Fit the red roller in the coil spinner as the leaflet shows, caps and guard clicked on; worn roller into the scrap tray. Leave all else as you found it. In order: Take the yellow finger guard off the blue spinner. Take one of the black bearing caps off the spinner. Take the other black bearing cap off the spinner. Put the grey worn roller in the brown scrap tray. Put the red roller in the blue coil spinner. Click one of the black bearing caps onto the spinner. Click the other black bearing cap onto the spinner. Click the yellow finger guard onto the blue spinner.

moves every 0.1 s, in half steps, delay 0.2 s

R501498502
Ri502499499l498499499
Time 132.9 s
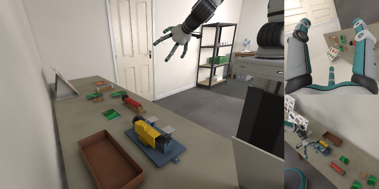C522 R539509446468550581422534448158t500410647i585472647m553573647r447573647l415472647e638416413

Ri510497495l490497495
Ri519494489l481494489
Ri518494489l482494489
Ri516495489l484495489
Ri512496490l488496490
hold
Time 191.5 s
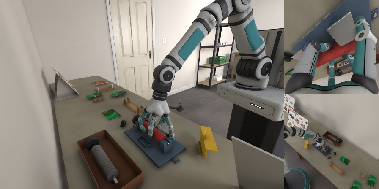C522 R508595373480597490420477445048t500482646i590471645m522532646r477532646l411471645e594467406

Rt500500499
Rt500497500i501499500m502501500r498502500l499499500
R501502502t500490500i507497496m505505500r495505500l492497496
Rt500481500i512496493m508509500r492509500l483494490
Rt500479500i513496492m508509500r493509500l485494490
Ri514496489m504505500r496505500l487495490
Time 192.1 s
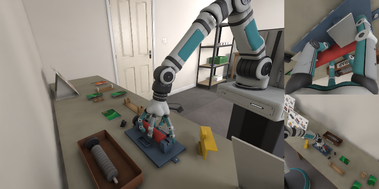C522 R508595373480597490420477445056t500477646i593470644m524535647r475535646l408471644e594468406

Ri510497492m501501500r499501500l491497493
Ri505499496m499499500
Ri504499497m499498500r501498500l496499497
Ri504499496m498498500r502498500
Ri504499496m498497500r502497500
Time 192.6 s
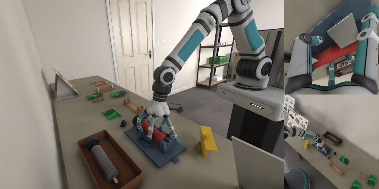C522 R508595373479597490420477445083t500457646i608465634m530542647r469543646l389464630e594468406

Rm498497500r502497500
Rm498497500r502497500
Rm498497500
R501496502i504498496m498497500r502497500
R505484503
R507468506t500501500i503499497r501499500
R510448509500504498500t500505500i502499498m498497500r502497500
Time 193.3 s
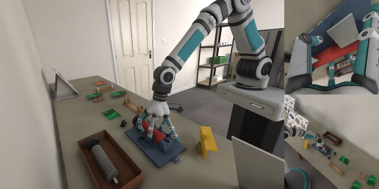C522 R508595373480597490420477445074t500457646i610464632m527537647r473538647l387463629e594468406

R509434513501508496500t500508500m496494500r504495500
R497424522500518494500t500510500m494492500r506492500
R479426534500528492500t500511500m493490500r507491500
R453450546501532490500t500511500m493490500r507490500
R433478553501532490500t500511500m493490500r507490500
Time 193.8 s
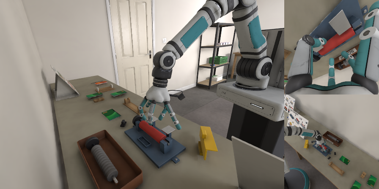C522 R507577378482598492413481456055t500467646i612463630m521529647r478530647l387463629e601462410

R424504555501532490500t500505500m493491500r507490500
R425518553502532490500t500504500m496495500r503496500
R427528552502532490500t500503500m497496499r503495499
R428536550502532492500t500504498m498497498r502497498
R430542548500532492500t500514493i498501501m492489493r508489494l502501502
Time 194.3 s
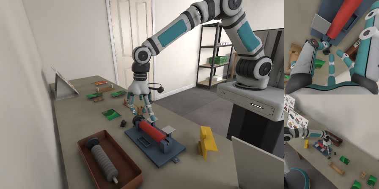C522 R488578392491600498402491484030t500477646i612463630m513518647r486520647l387463629e585474412

R435546545500532492500t500501500i501500499m500499500r501498500l500500499
R442546541501528494500t500505498i500500499m497496498r503496498l501500501
R454542536501524494500t500511493i499500500m494491494r507491494l503501502
R468532527501518496500t500498501i503499497m501501501r499501501l499500499
R481522518500512498500t500492505m504505504r497505504
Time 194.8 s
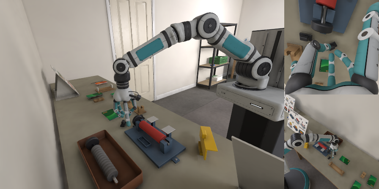C522 R472590403498600500400498509016t500485644i609464632m509513644r490513644l388464630e570490414

R492508508500506500500t500488507i508498493
Ri504499496m503505503
Ri504499496
R502498500i501499499
hold
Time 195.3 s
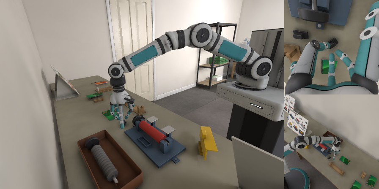C522 R468594406500600500402500517024t500480646i612464630m512516647r488516647l388464629e565498415

hold
hold
R502498500
R502498499
hold
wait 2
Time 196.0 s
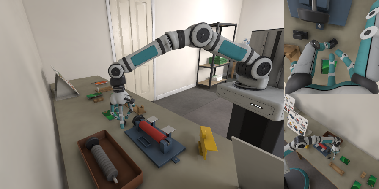C522 R469594405500600500401500517025t500479647i613463629m512516647r488517647l388464629e565498415

R502510500500502500500
R502524499t500502500m499498500r501498500
R500528498t500505500m497496500r503495500
R502524500
R502512500t500505500m496496500r503495500
Rt500505500m496495500r504495500
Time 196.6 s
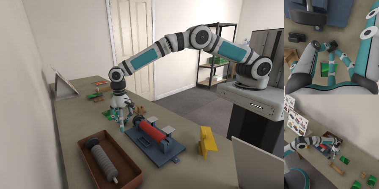C522 R468600405500600500402500518018t500483647i613463629m510513647r490513647l388464629e564501415

Rt500500499r502497500
Rt500507496m496494496r505494496
Rt500521486i497501503m489484487r511484487l503501503
Rt500532475i494502505m484477478r517476478l506501505
R502496500t500534472i493503506m483475476r517475476l506502505
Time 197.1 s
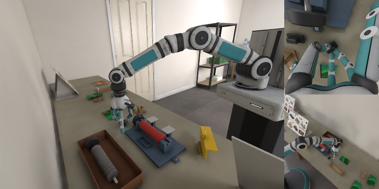C522 R468600405500600500402500518010t500485646i612463629m507510647r493510647l388464630e563501415

R501484502t500534472i494502505l506502505
R504468501500504500500t500533473i494502505r516475477l506502505
R509454498500514500500i494502505l506502504
R514448493500524500500i494502504l506502504
R524446487500530500500i496502503r515474477l506502504
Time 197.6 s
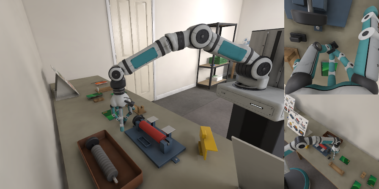C522 R469596405500600500402500521008t500487645i604466637m506510646r494510646l396466636e564499415

R534446482500532500500m485475477l507502504
R540446479500534500500i496501502l507502504
R545450478500534500500i497501502l507502504
R548458475500534500500m485475478l506502503
R551464471500534500500i497501502
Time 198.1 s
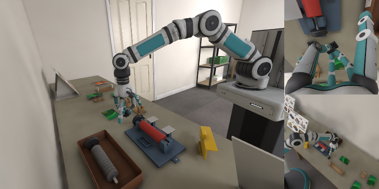C522 R477582400500600500412500548008t500486645i597469641m506510646r494510646l406469642e572488414

R555476471499534498500i498500501
R555492471499534498500
R543514478500532500500
R528530486500528500500
R514532493500520500500i499501500m486474478r514473477
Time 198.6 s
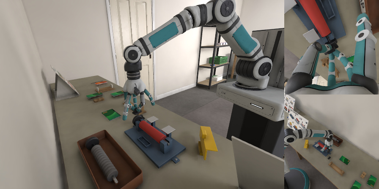C522 R490576392500600500432500573008t500486645i595469643m506510646r494510646l410471645e582476411

R507524498500512500500
hold
R501500502498502500500i497501501
Ri496501502
R501498502500500500500
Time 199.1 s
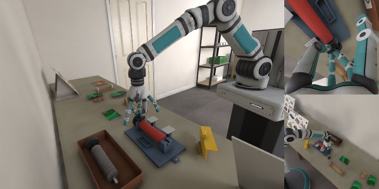C522 R493582391500600500443500582008t500486646i593470643m506510646r494509646l410471645e583475410

hold
hold
R501498502
Rm487474478r513473477
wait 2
R500508502
R498518501500498498500
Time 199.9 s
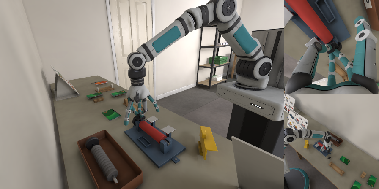C522 R493582391500600500443500582008t500486646i590471645m506509646r494509646l410471645e583475410

R500520502
R501518502
R501516502m488473478r512472477
R501518502
R501518502
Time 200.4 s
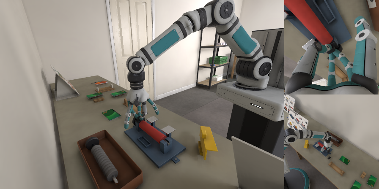C522 R492586391501600500442500582008t500486645i590471645m506509646r494509646l410471645e581477410

Rm483476477r517476477
R501510502
R501502502
R501496502
R501492502
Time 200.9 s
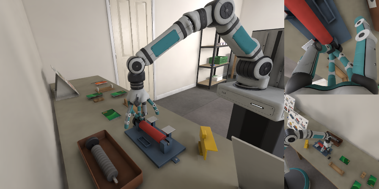C522 R492587391501600500442500582008t500486645i590471645m506510645r494509645l410471645e581478410

hold
R501492502
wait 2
R501494502t500518489m491486490r509486490
R501496502t500501500m500499500r500499500
Rt500499500m500501500r500501500
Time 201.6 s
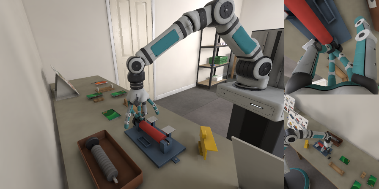C522 R492586391501600500442500582008t500486646i590471645m506510646r494510646l410471645e581477410

Rm500500499
Rt500500499m500500499r500500499
Rt500500499m500500499r500501499
Rt500497499m502503499r497504499
Rt500496499
Rr497505500
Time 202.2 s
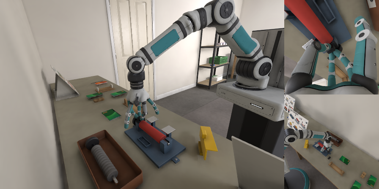C522 R492586391501600500442500582014t500483646i590471645m508512646r493511645l410471645e581477410

R501496502t500499500
R501482502t500502500
R502468507
R503468530t500501501i510497495m502502501r499501501l490497495
R500478556t500499501i515495491r499501501l487496492
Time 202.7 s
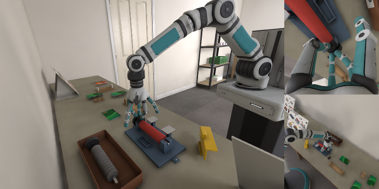C522 R492583391501600500442500582021t500481645i590471645m509514645r490516645l410471645e582476410

R499508576i518494488m502502501l487496492
R501538587500502502500i514496489r499500501l487496491
R502552583t500499500i509497492l491497493
R503550571i506498495l492497494
R502540550l495498495
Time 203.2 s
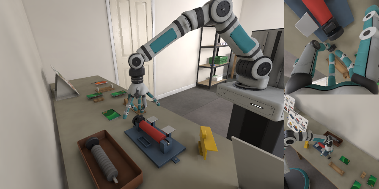C522 R492586408500600500443500582024t500480646i608465633m511516646r489517646l394466635e582475416

R500526531m501500500
R500512515
hold
R502498500l498499498
Rl498499498
